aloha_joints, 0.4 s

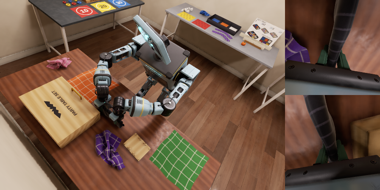R joints 125 12 -86 62 87 -94 -38, 637 -75 36, 0 -1 -100, 100 -2 0, 23. L joints 124 11 -86 62 87 -93 -40, 638 69 34, 1 0 -100, -100 1 -1, 23. Torso joints 273. Base. Camera 1048 412 1005, -58 -29 -76, -63 75 19
[2.171, 0.194, -1.496, 1.078, 1.521, -1.620, -0.704, 0.21, 2.176, 0.204, -1.497, 1.082, 1.522, -1.636, -0.671, 0.21, 0.273, 0.000, 0.000, 0.000]

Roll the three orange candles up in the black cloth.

[2.159, 0.176, -1.499, 1.030, 1.511, -1.608, -0.739, 0.16, 2.163, 0.187, -1.502, 1.036, 1.510, -1.622, -0.692, 0.16, 0.273, 0.000, 0.000, 0.000]
